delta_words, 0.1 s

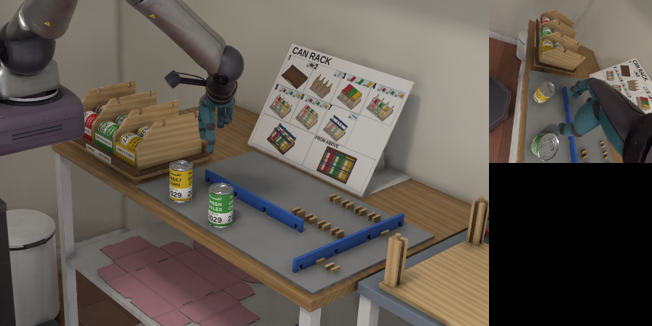R -56 666 1669, -1 100 1, -15 -1 99, 64, tips 15 7 124, 23 86 126, 7 86 125, -10 41 66, -21 39 60. Base. Camera 1662, 1 39 92, 100 -4 0

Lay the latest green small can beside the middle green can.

R right 23 down 33 near 49 cw 5 open 1t500499500i500500500m500500500r500500500l499500500 B500500500
